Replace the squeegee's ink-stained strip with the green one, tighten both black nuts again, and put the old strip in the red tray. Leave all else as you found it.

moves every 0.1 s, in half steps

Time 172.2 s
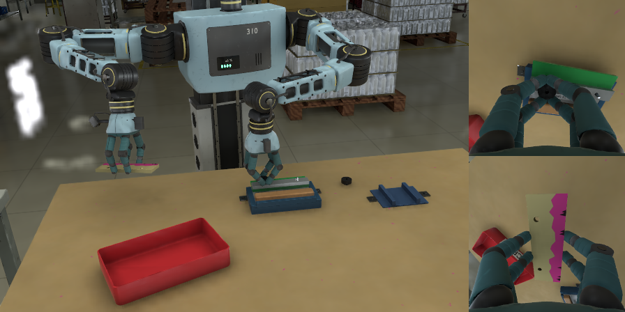C524 R424625518499597476524524594043t518470631i519530631m481530631r481470631e371560585 L509642527501600500599499517000t519505630i519493631m481493630r481509631e574580568

L500498503500636500500
L501498501500636500500
L500498503500636500500e499484496
L500498503500636500500
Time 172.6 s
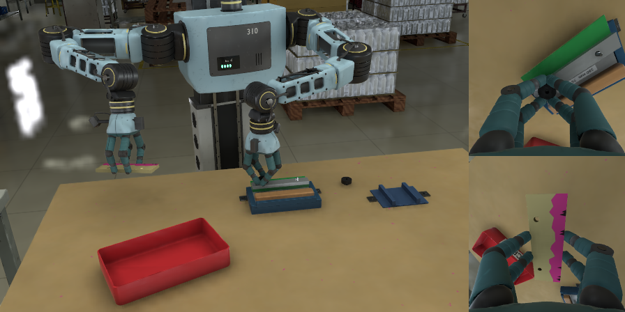C524 R424625518499597476524524594043t518470631i519530631m481530631r481470631e371560585 L509642527500600499579500439000t519505630i519493631m481493630r481509631e574578567

L500498503500636500500
L500498503500636500500
L500498503500636500500
L500498503500636500500e497488497
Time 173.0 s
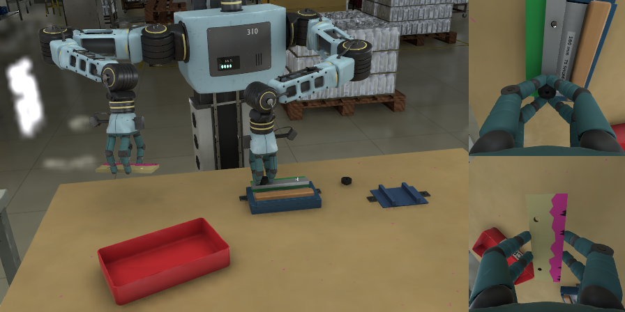C524 R424625518499597476524524594043t518470631i519530631m481530631r481470631e371560585 L509642527500600500509500400000t519505631i519494631m481493630r481509631e574576567

L500498503500636500500
L500498503500636500500
L500498503500636500500i500513493
L500498503500610500500e493490495
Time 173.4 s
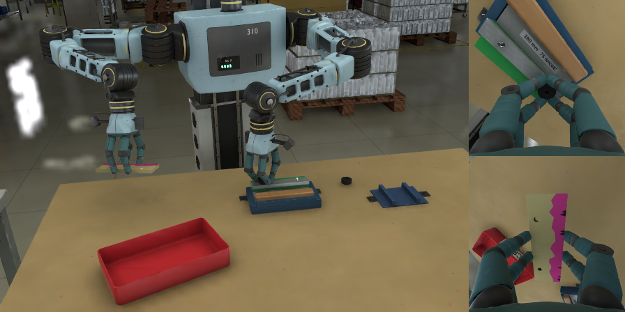C524 R424625518499597476524524594043t518470631i519530631m481530631r481470631e371560585 L509642527500600500433500425000t519505630i519493631m481493630r481509630e574575567

L500498503500568500500
Lt500493497i500512494m500508496r500490495
Lt500495498i500510496m500506497r500492497
Lt500494498i500511495m500508497r500491496
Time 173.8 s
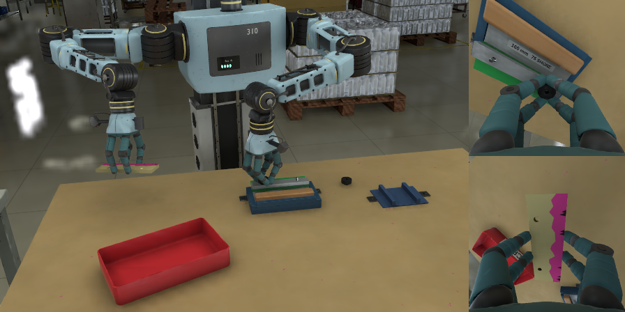C524 R424625518499597476524524594043t518470631i519530631m481530631r481470631e371560585 L509642527500600500420500440000t519505630i519493631m481493630r481509631e573573566

Lt499493497i500513494m500509496r500489495
L500498503500496500500t499495498i500511495m500508497r500491496
L500498503500488500500t499501499i500503497m500501498r500497498
L500498503500462500500t500509500i500494499m500494500r500505500
L500498503500426500500t500511501i500492500m500492501r500507501
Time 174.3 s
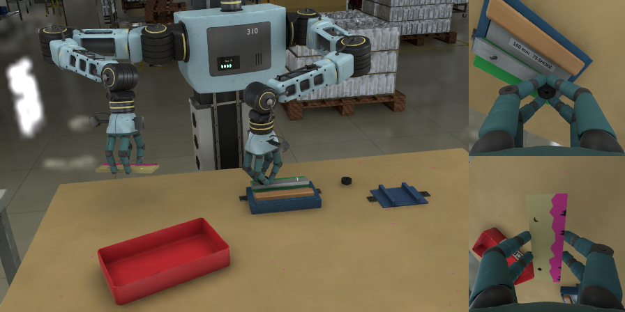C524 R424625518499597476524524594043t518470631i519530631m481530631r481470631e371560585 L509642527500600500425500434000t519507630i519492630m481490630r481510630e573574566

L500498503500396500500t500511501i500491501m500492501r500507501
L501498504499380499500t500505501i500492501m500495501
L503498503499374499500t500501500i500495500m500498500r500502500e501504501
L503498503499374499500i500499500
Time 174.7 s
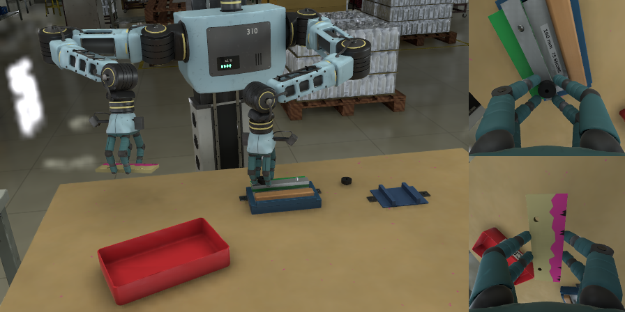C524 R424625518499597476524524594043t518470631i519530631m481530631r481470631e371560585 L509642527501600500483500402018t519517631i519482631m481483631r481516631e573575567

L501498501500396500500i500501500
L501500501500438500500i500502500
hold
hold
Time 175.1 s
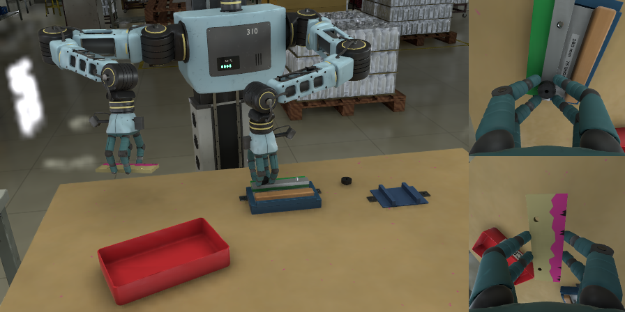C524 R424625518499597476524524594043t518470631i519530631m481530631r481470631e371560585 L509642527501600500529500404017t519517631i519484631m481484631r481516631e573576567

L500498503
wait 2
Lt500495500i500505500m500504500r500495500
hold
L503500503500502500500t500495500i500505500m500504500r500495500
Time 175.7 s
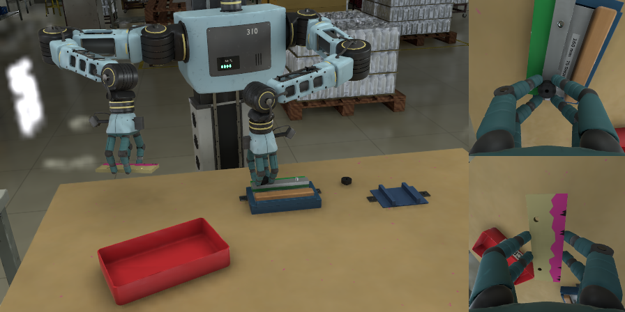C524 R424625518499597476524524594043t518470631i519530631m481530631r481470631e371560585 L509642527501600500529500404010t519513631i519487631m481486631r481513631e573576567

L503500503500506500500t500494500i500505500m500505500r500495500
L501500501500510500500t500495500i500505500r500495500
L500498503500516500500t500494500i500505500m500505500r500495500
L500498503499528501500t500500499i500506500m500505500r500494500
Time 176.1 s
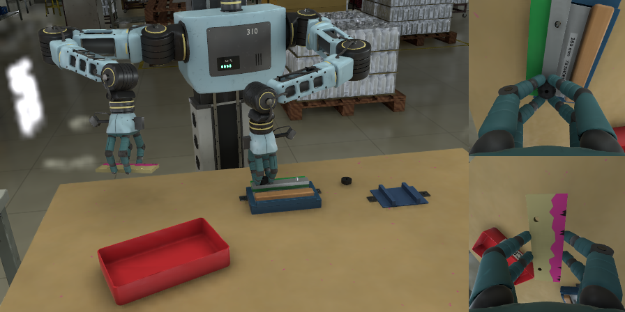C524 R424625518499597476524524594043t518470631i519530631m481530631r481470631e371560585 L509642527501600501524500403002t519508632i519490632m481490631r481509632e573576567

L500498503499554501500t500498499i500504499m500501500r500497499
L501500501500582500500t499495498i500507497m500505498r500494497
L501500501501600501500t499491497i500512494m500509495r500489494e499492499
L501500501501608501500t499493497i500511494m500508496
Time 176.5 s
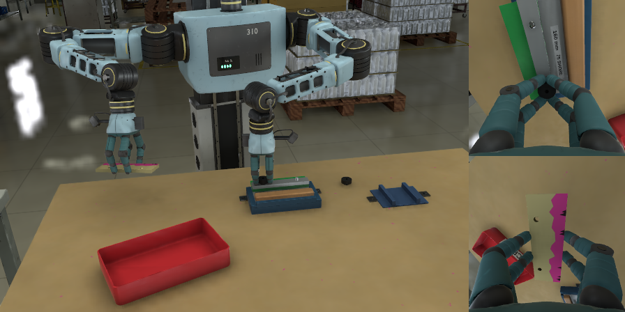C524 R424625518499597476524524594043t518470631i519530631m481530631r481470631e371560585 L509642527501600500482501402000t519505631i519491632m481493630r481508631e573576567

L500498503501610501500i500512495
L500498503500604500500i500511495r500490496
L500498503500574500500
hold
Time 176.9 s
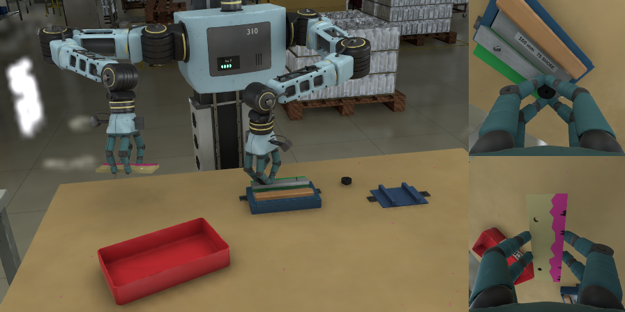C524 R424625518499597476524524594043t518470631i519530631m481530631r481470631e371560585 L509642527501600501429501430000t519502629i519492631m481496629r481506631e573575566

Lt499496498i500513494m500506497r500490495
Lt499495498i500514493m500507496r500488494
Lm500508496
Lt499496498
L501496501500494500500t499501500i500509496m500502499r500494497
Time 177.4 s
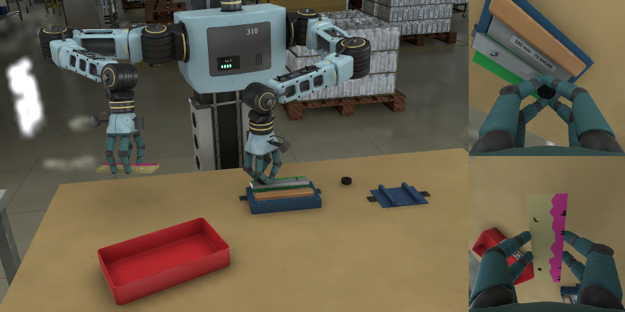C524 R424625518499597476524524594043t518470631i519530631m481530631r481470631e371560585 L509642527501600501426501433000t520501629i519492631m481497629r481506630e573575566

L501496501500480500500t499509501i500499498m500494501r500503499e499494499
L500496503500444500500t499514502i500492500m500488502r500510501
L500496503499410499500t499513502i500492500m500487502r500510501
L500496503499386499500t499512502i500491501m500487502r500510501
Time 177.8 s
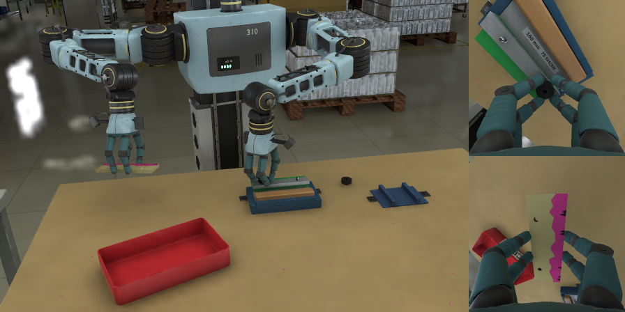C524 R424625518499597476524524594043t518470631i519530631m481530631r481470631e371560585 L509642527501600501455501411012t519515631i519486631m481487630r481514631e573575566

L501498504499376499500t500505500m500491501r500504500e501502501
L501500504499374499500t500501500i500495500m500497500r500501500
L503500503499382499500t500498500i500499500m500501500
L501500501499418499500i500502500m500503500r500499500
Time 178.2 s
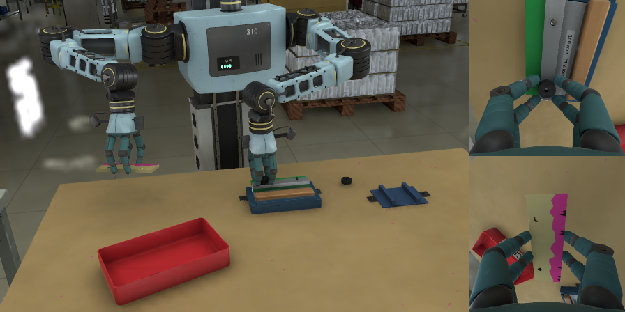C524 R424625518499597476524524594043t518470631i519530631m481530631r481470631e371560585 L509642527501600501527500404019t519517631i519482631m481482631r481517631e573575566

L501498501500458500500t500499500
L501498501500486500500
hold
hold
Lt500495500i500505500m500505500r500495500
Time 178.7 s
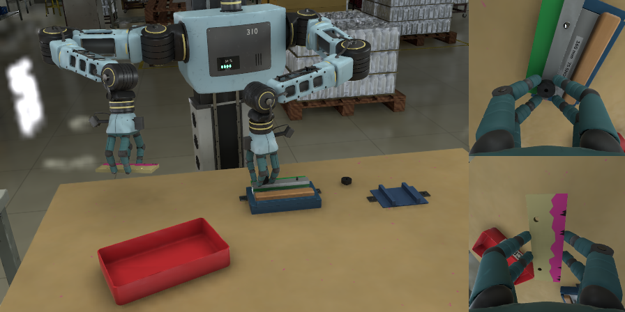C524 R424625518499597476524524594043t518470631i519530631m481530631r481470631e371560585 L509642527501600501537500407016t519516631i519484631m481484631r481516631e573576567

L500500503500502500500
L500500503500504500500t500495500i500505500m500505500r500495500
L501500501500506500500t500495500i500501500m500505500r500495500
L501498501499510501500t500500499m500505500r500495500
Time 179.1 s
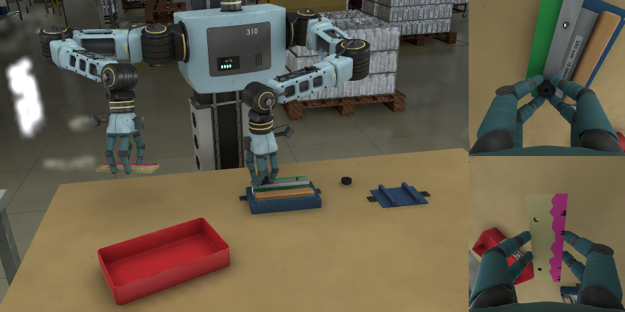C524 R424625518499597476524524594043t518470631i519530631m481530631r481470631e371560585 L509642527501600501536500407008t519511632i519487632m481490631r481511631e573576566

L501498501499516501500t500500499i500500499m500505500r500495500
L500498503500528500500m500505500r500495500
L501500504500564500500t500495499i500507498m500504498r500497498
L501500501501600501500t500492498i500512496m500508496r500493496
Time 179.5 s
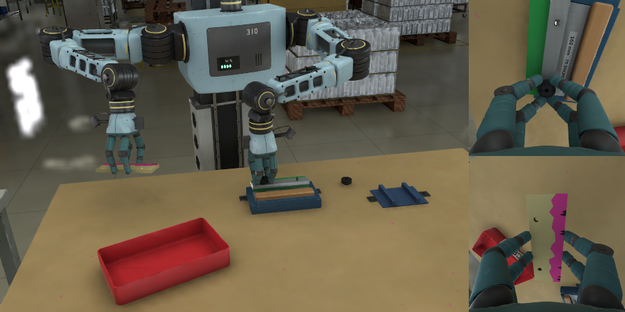C524 R424625518499597476524524594043t518470631i519530631m481530631r481470631e371560585 L509642527501600501518500402008t519511631i519487631m481493631r481507631e573576566

L501500501501624501500t500495499i500508498m500504497r500496497e499490499
L501498501501626501500t500497499i500507497m500504497r500494497
L500498503500590500500t499497499i500509497m500505498r500492497
L500496503500546500500t499498499i500510496m500506497r500490496
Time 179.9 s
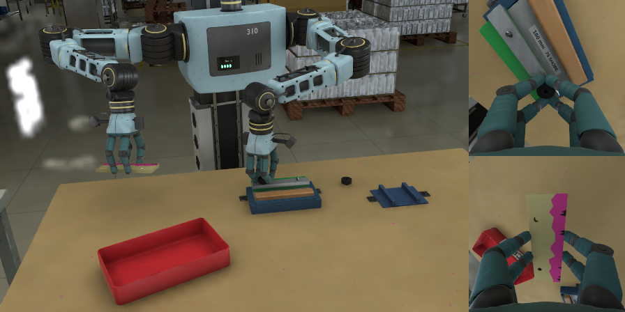C524 R424625518499597476524524594043t518470631i519530631m481530631r481470631e371560585 L509642527501600501451501413000t520504629i519489631m481497629r481508631e573575566

Lt499498499i500511496m500507497r500488495
Lt499497499i500513495m500505497r500489495
Lm500506497r500488494
L501498501t499496498i500513494r500487494
hold
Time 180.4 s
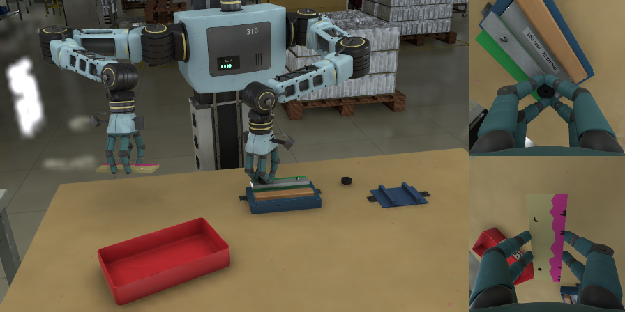C524 R424625518499597476524524594043t518470631i519530631m481530631r481470631e371560585 L509642527501600501446501416000t520503629i519490631m481500628r481507631e573574566

L501498501499522501500
L501498501501560501500
L503496503501572501500
L503498503501552501500
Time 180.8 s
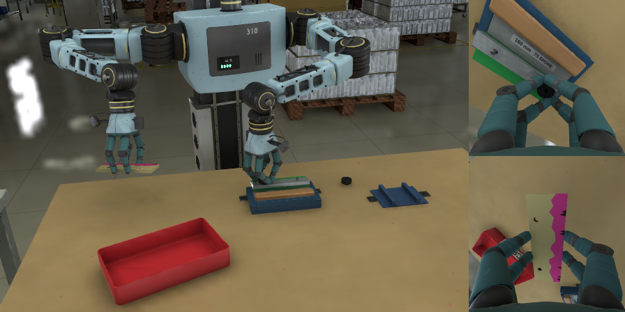C524 R424625518499597476524524594043t518470631i519530631m481530631r481470631e371560585 L509642527501600501424501436000t521502628i519489631m481501627r481509632e573574566

hold
L501498501t498498499i500514494r500484492
hold
hold
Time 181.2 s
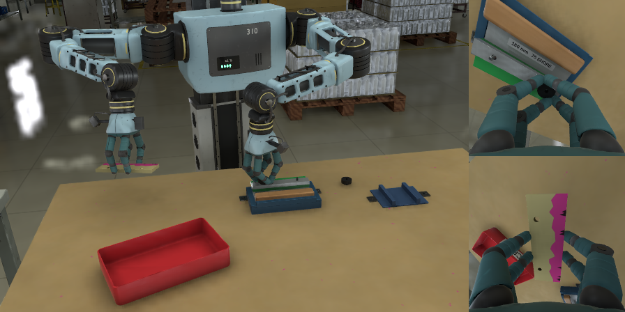C524 R424625518499597476524524594043t518470631i519530631m481530631r481470631e371560585 L509642527501600501420501439000t520502628i519489631m481502627r481511633e573574566

L501496501t499500500i500512495m500501500r500485493
L501494501t499508501i500503498m500491502r500495496
Lt499517503i500492500m500480504r500507498
Lt499520503i500489500m500476505r500511499
L501496501t499518503i500490500m500474505
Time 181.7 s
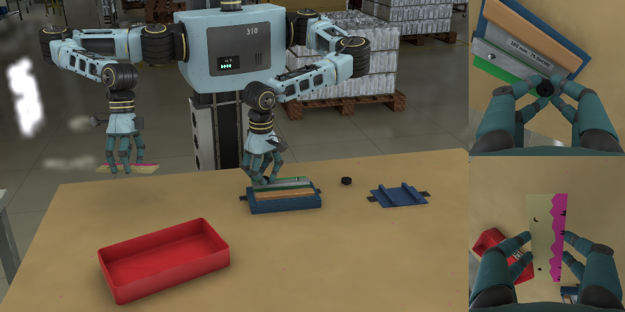C524 R424625518499597476524524594043t518470631i519530631m481530631r481470631e371560585 L509642527501600501420501440017t520516631i519483631m481490629r481516631e573574566

L506494503t499508500m500482502
L517480506500496500500t499502500i500498500m500494500
L535468512499488499500m500501500
L560468518499476499500t500499500e553476520
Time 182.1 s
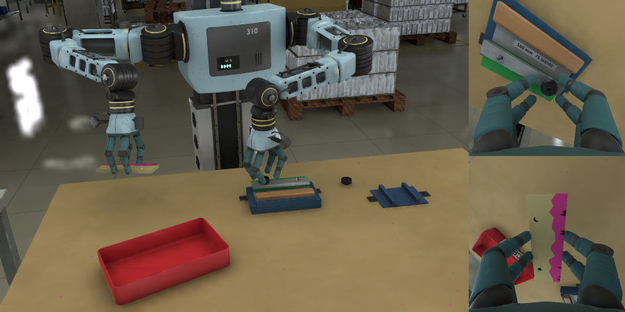C524 R424625518499597476524524594043t518470631i519530631m481530631r481470631e371560585 L511639528501600501422501438030t519523631i519477631m481476631r481522631e576573567

L584478524500466500500m500502500e573482533
L598488527500458500500e583484544
L603496528500456500500
L603498528500454500500
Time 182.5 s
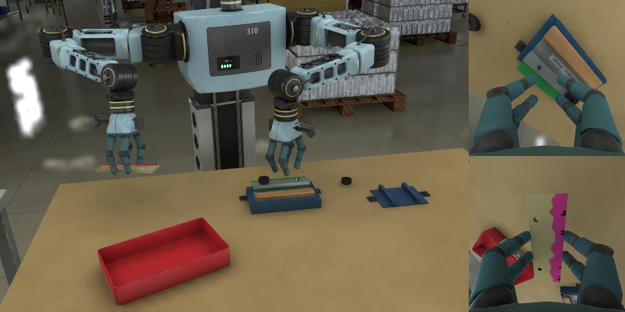C524 R424625518499597476524524594043t518470631i519530631m481530631r481470631e371560585 L527636532500600500438500422029t519523631i519477631m481477631r481522631e590570574

L603498528500454500500
L602498529500454500500
L602498529501456499500
L602500526501456499500
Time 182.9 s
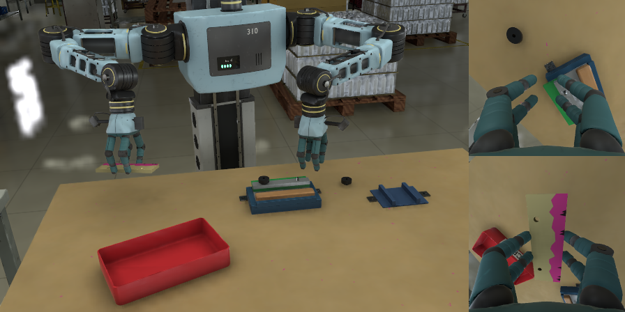C524 R424625518499597476524524594043t518470631i519530631m481530631r481470631e371560585 L545636536500600500462500407029t519523631i519477631m481477631r481522631e602570586

L602506526501456499500
L595524524499454499500
L585542523499456499500e534508558
L564554520500462500500e522512542
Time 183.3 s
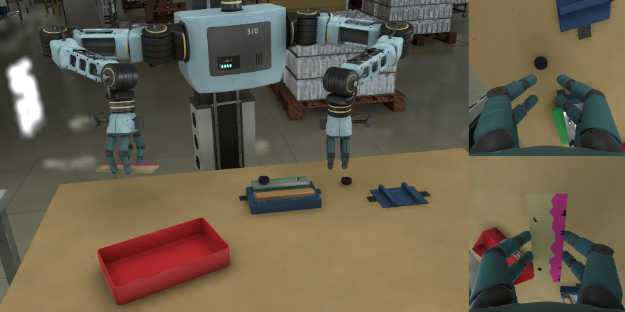C524 R424625518499597476524524594043t518470631i519530631m481530631r481470631e371560585 L562639540500600500489500401029t519523631i519477631m481477631r481522631e611571598

L546552515500466500500e512512525
L524536508500456500500
L511516503499440499500
L504504502501414499500
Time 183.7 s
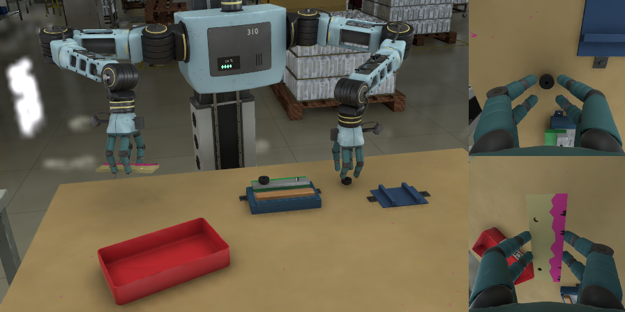C524 R424625518499597476524524594043t518470631i519530631m481530631r481470631e371560585 L568647542500600500516500401029t519523631i519477631m481477631r481522631e612573601

L501500501500390500500
L499498501500372500500
L500500503500366500500e497504497
L501498501500364500500
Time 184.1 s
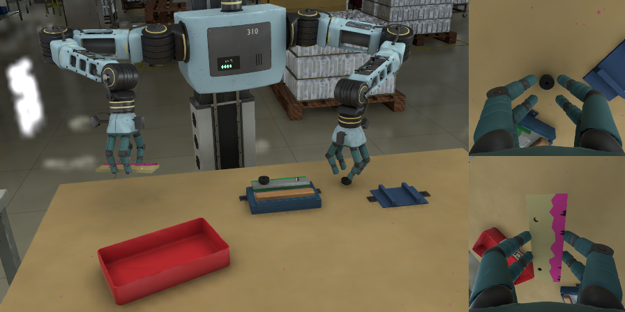C524 R424625518499597476524524594043t518470631i519530631m481530631r481470631e371560585 L568647542500600500577500436029t519523631i519477631m481477631r481522631e612574601

L501500501500364500500
L501498501500364500500
L500500503500366500500
L500498503500366500500e499502499
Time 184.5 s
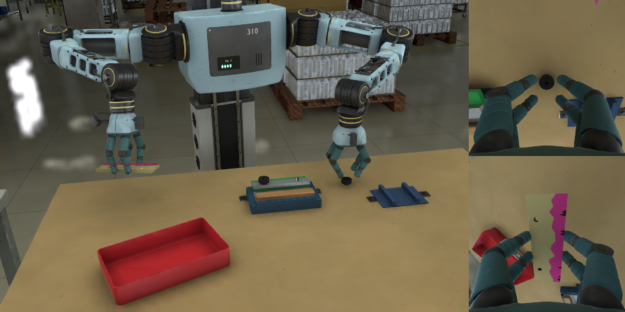C524 R424625518499597476524524594043t518470631i519530631m481530631r481470631e371560585 L568646542500600500599500513029t519523631i519477631m481477631r481523631e612575602

L500500503500366500500
L500498503500364500500
L501500501500364500500
L501500501500364500500
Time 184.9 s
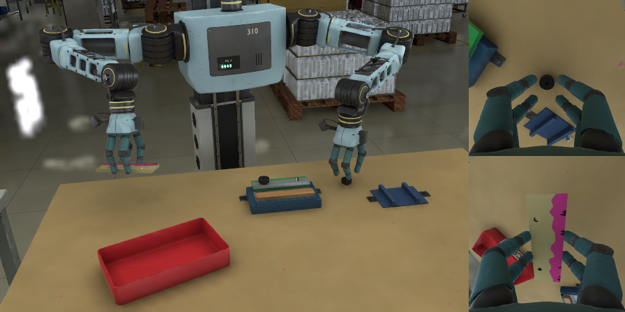C524 R424625518499597476524524594043t518470631i519530631m481530631r481470631e371560585 L568646542500600501558500582029t519523631i519477631m481477631r481523631e612576602

L501500501500364500500
L500500503500364500500e501506504
L500498503499366499500
L500498503499366499500
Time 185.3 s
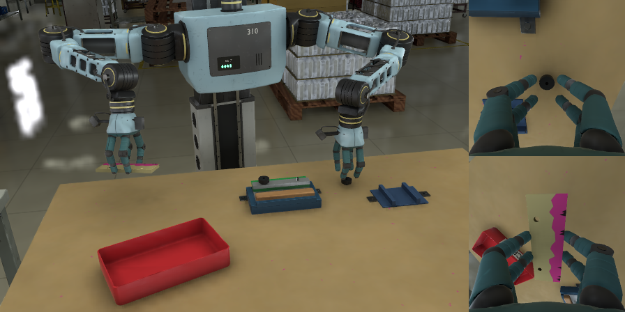C524 R424625518499597476524524594043t518470631i519530631m481530631r481470631e371560585 L568647542500600501479499598029t519523631i519477631m481477631r481523631e612578603

L500498503500366500500
L501500501500364500500e500506503
L501500501500364500500
L501500501499364499500
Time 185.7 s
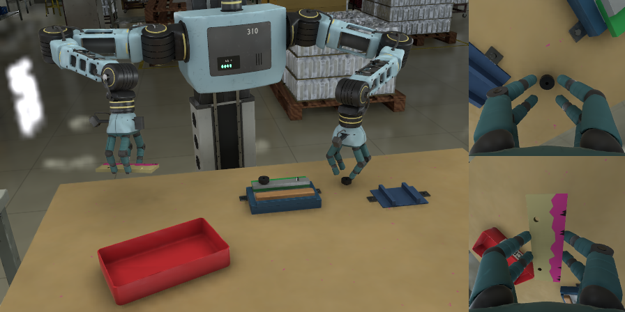C524 R424625518499597476524524594043t518470631i519530631m481530631r481470631e371560585 L568647542500600500414500551029t519523631i519477631m481477631r481523631e612579603

L500500503499368499500
L500498503499388499500e499508501
L500500503500412500500
L501498501499448501500
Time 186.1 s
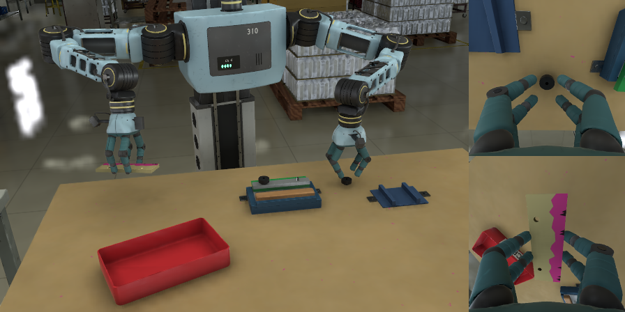C524 R424625518499597476524524594043t518470631i519530631m481530631r481470631e371560585 L568647542500600500401500483029t519523631i519477631m481477631r481523631e612581604

hold
L500500503500494500500
hold
hold
